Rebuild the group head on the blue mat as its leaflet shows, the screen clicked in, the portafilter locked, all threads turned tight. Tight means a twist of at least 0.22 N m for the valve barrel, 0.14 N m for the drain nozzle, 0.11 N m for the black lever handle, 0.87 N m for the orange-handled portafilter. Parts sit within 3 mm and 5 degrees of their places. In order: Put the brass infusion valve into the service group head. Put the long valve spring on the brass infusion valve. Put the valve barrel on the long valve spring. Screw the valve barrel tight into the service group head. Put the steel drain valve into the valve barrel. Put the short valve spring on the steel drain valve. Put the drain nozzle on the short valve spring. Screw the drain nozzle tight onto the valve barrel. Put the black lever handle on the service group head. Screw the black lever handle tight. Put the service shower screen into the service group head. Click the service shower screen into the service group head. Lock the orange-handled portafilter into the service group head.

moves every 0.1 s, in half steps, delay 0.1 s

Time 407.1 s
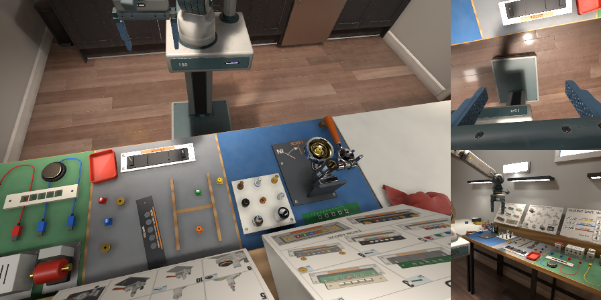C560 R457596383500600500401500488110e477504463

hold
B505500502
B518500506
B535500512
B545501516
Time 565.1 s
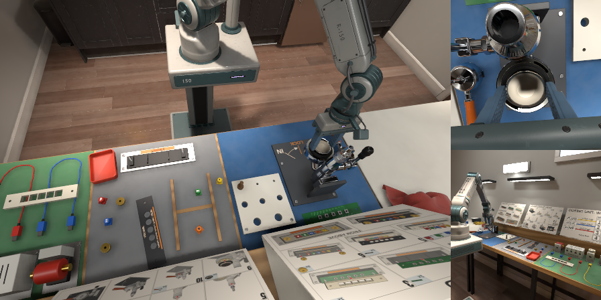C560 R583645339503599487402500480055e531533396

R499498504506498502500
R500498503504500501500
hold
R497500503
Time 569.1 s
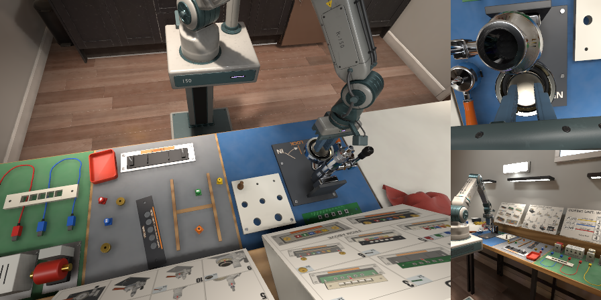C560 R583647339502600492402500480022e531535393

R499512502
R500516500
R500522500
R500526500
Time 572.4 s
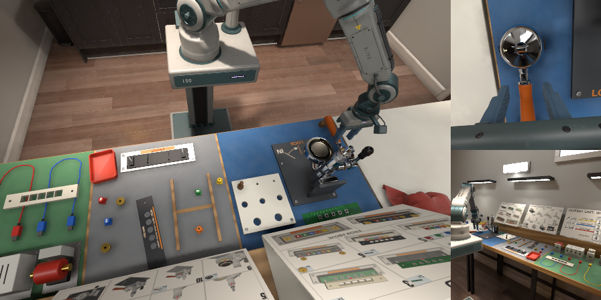C560 R616666361501600491402499480044e554554401

R501536498501500498496
R500536500
R501530498
R503518500
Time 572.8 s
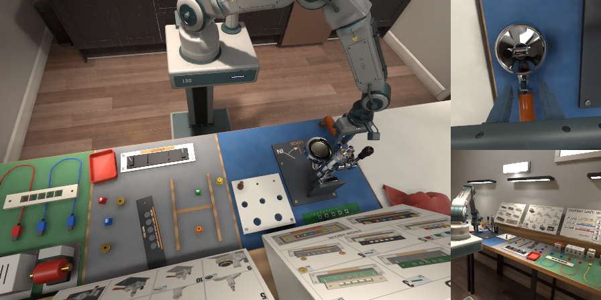C560 R616674360501600492402500480036e556559399

hold
hold
R497500500500500500464
hold
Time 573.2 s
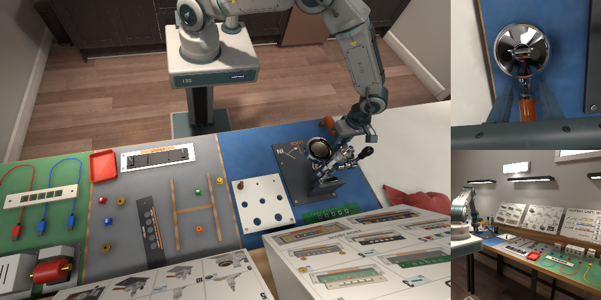C560 R617676360502600492402500480036e557561399

hold
R500500500
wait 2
R500476500
R500452500
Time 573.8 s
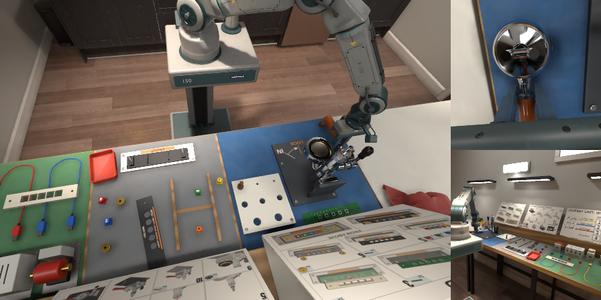C560 R616676360501600492402500480023e557561399

R500426500
R500412500
R500408500
R499410502
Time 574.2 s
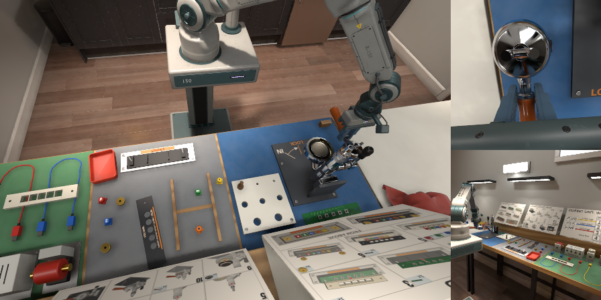C560 R617661360502600492402500480023e554553401

R492414501
R483418499500498500500
R470436499500488500500
R460456498500476500500
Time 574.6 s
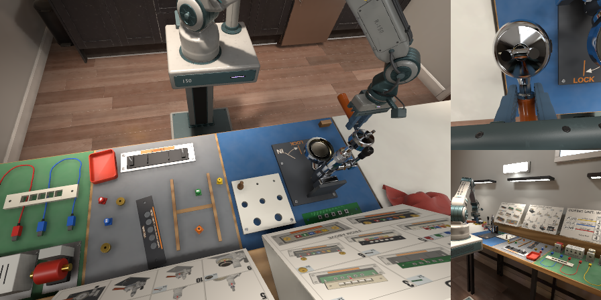C560 R614644360502600492402500478023e548543404

R450476498502468501500
R443486497502464501500
R436492499502462501500
R432496498500462500500
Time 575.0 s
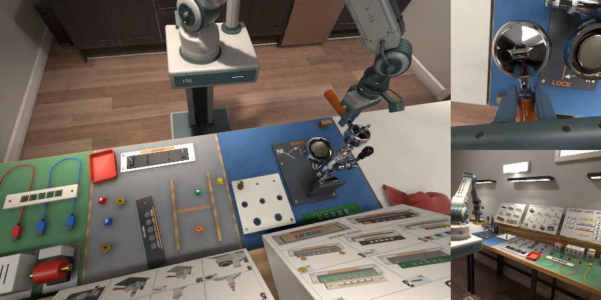C560 R603640360503600493411500455023e539535403

R430498497500462500500
R432498498502462501500
R432498498502462501500
R433498497502464501500
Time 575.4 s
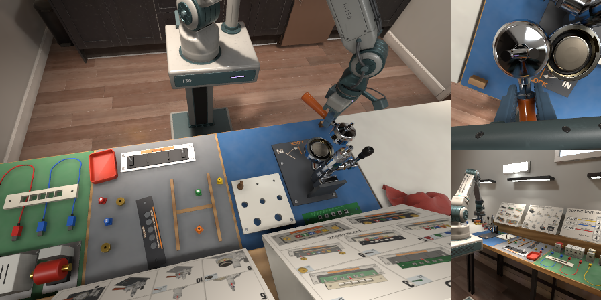C560 R589640359505600495427500432023e529528401

R439498492502466501500
R449498484502470501500
R457502467502482501500
R463504457
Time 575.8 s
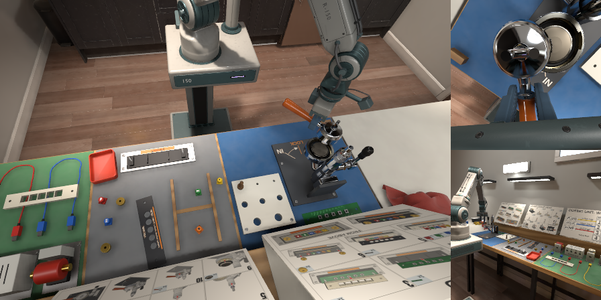C560 R577640356505600497445500416023e520525398

R470504452
R479502457
R490500474
R496498492
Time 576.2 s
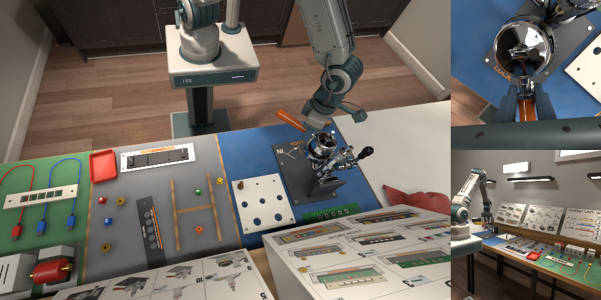C560 R572642347505600497446500416023e517527393

R499496502
hold
R500496500500500503500
R500492500505500509500
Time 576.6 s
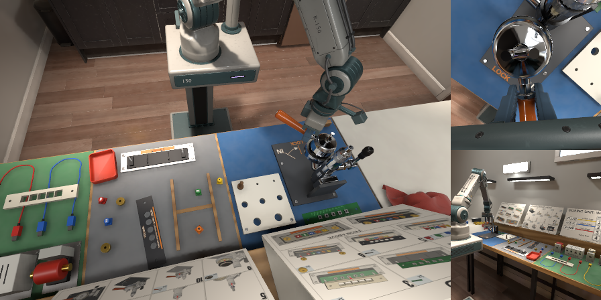C560 R571642347505600497445500416023e516527393

R501490498510500516500
R501490498512500517500
R501494498510500516500
R502498501
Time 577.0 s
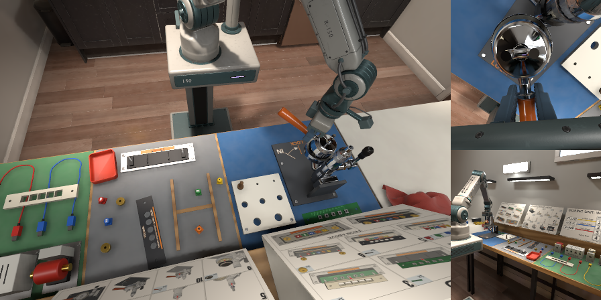C560 R572641346494600504446500416023e520530391

R500500500
R497502500
R497502500
R497502500
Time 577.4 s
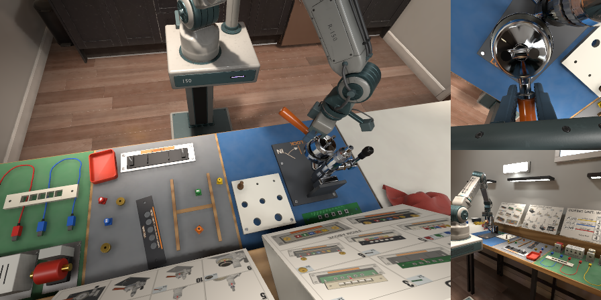C560 R572642346492600505446500416023e521532390

R497500500
hold
R499498502
R500498503
R502500504
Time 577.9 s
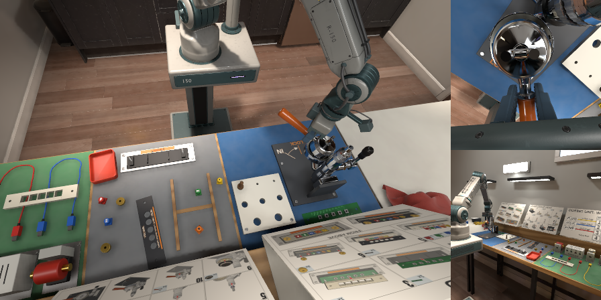C560 R572642346492600505445500416023e521532390

R500498503502500501500
R498498499
R495498496500500500500
R495500496
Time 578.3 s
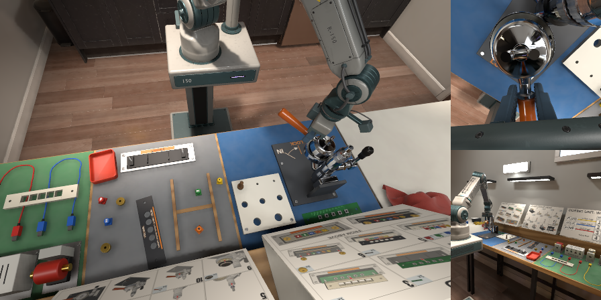C560 R572643346491599505445500416023e522532389

R497500500498500499500
R499500502498502499500
R500498503498502499500
R502498504498500499500
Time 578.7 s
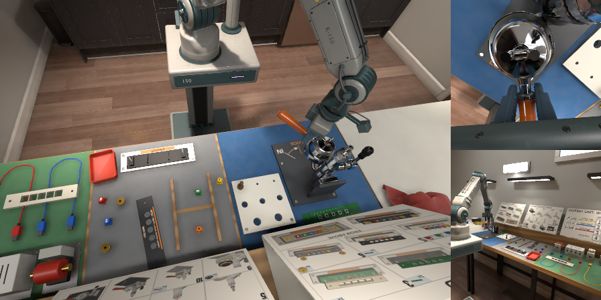C560 R571643346493600504445500416023e521532389

R500500503
R497500500500500497500
R497502497498500496500
R497500497497500495500
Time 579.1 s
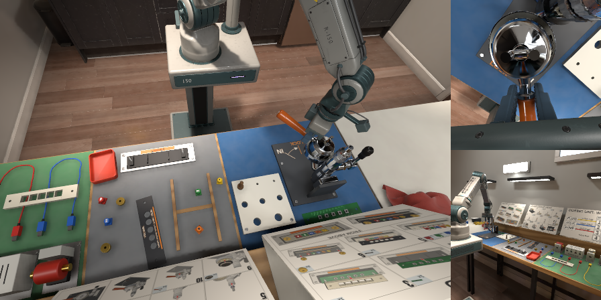C560 R571644347494600504445500416023e521531390

R500502500495500496500
R499504502495500496500
R499506502497500495500
R499504502497500495500
